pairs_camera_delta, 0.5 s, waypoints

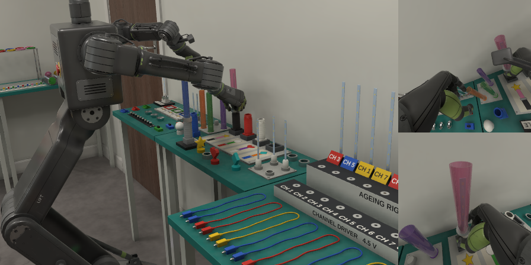R 145 -96 1866, 11 60 79, 99 -2 -13, 18, tips 15 24 124, 15 69 125, 6 43 70, -10 40 62, -21 39 56. L -21 -224 1899, 5 95 30, -71 25 -66, 20, tips 15 -22 124, 15 -72 125, 6 -43 74, -10 -40 66, -21 -39 59. Base. Camera 1352, -6 -95 -31

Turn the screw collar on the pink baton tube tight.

R: position x=+2 y=+1 z=+0 rotation rx=-2.0 ry=-26.9 rz=-8.6 grip=+6 thumb thumb_x=+0 thumb_y=-3 thumb_z=+0 index index_x=+0 index_y=+5 index_z=+0 middle middle_x=+0 middle_y=+0 middle_z=+1 ring ring_x=+0 ring_y=+0 ring_z=+1 little little_x=+0 little_y=+0 little_z=+1 | L: position x=+1 y=+0 z=-1 rotation rx=+0.3 ry=-0.5 rz=-0.3 grip=+1 thumb thumb_x=+0 thumb_y=+0 thumb_z=+0 index index_x=+0 index_y=+1 index_z=+0 middle middle_x=+0 middle_y=+0 middle_z=+0 ring ring_x=+0 ring_y=+0 ring_z=+0 little little_x=+0 little_y=+1 little_z=-1 | base forward=+0 left=+0 turn_left=+0.0
